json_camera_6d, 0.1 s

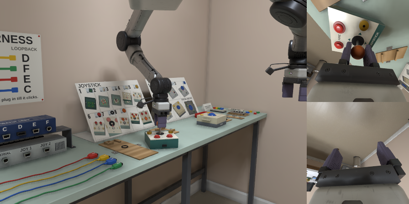R 536 -22 946, -1 99 15, -5 -15 99, 94. L 31 99 1135, -1 99 15, -30 -15 94, 33. Base. Camera 362, 1 -99 -15
{"right": {"position": [0.536, -0.022, 0.946], "rotation": [-0.999, -0.004, -0.047, -0.046, -0.150, 0.988], "gripper": 0.094}, "left": {"position": [0.031, 0.099, 1.135], "rotation": [-0.954, 0.035, -0.296, -0.298, -0.150, 0.943], "gripper": 0.033}, "base": [0.000, 0.000, 0.000]}

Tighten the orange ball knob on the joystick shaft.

{"right": {"position": [0.536, -0.022, 0.946], "rotation": [-0.999, -0.005, -0.047, -0.046, -0.150, 0.988], "gripper": 0.094}, "left": {"position": [0.031, 0.100, 1.134], "rotation": [-0.985, -0.036, 0.171, 0.175, -0.149, 0.973], "gripper": 0.027}, "base": [0.000, 0.000, 0.000]}
